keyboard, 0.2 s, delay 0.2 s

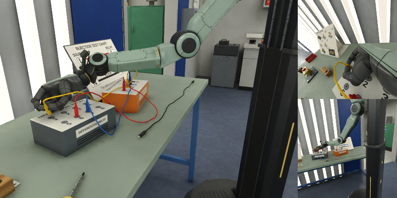R -318 278 650, -2 50 -87, -99 10 8, 0, tips 23 46 127, 25 70 130, 8 54 76, -13 51 68. Base. Camera 400, 0 34 94, 100 0 0

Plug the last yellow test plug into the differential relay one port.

> f3
